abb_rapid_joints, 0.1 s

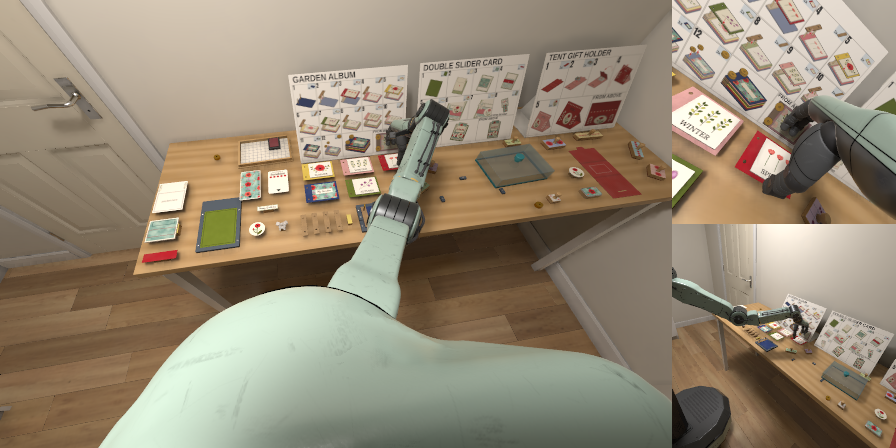R joints 43 54 48 21 -70 -35, 717 -473 68, 2 -1 -100, 99 -17 2, 89, tips 19 2 149, 31 110 150, 8 110 150, -13 49 80. Torso joints 553. Base. Head -19 58. Camera 96 -23 720, 51 -18 -84, -33 -94 0
MoveAbsJ [42.7,53.9,48.4,20.8,-70.0,-34.6], vmax, fine, tool0;
g_MoveTo 89.2;
Set_thumb [19.1,1.8,148.7];
Set_index [30.9,109.8,150.3];
Set_middle [8.2,110.3,149.9];
Set_ring [-13.5,48.6,79.9];
Set_torso [553.4];
Set_base [0.0,0.0,0.0];
Set_head [-19.2,57.6];

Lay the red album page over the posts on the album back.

MoveAbsJ [42.8,53.3,47.8,21.2,-69.0,-35.0], vmax, fine, tool0;
g_MoveTo 89.3;
Set_thumb [19.2,1.8,148.7];
Set_middle [8.2,110.5,149.9];
Set_ring [-13.5,48.6,80.1];
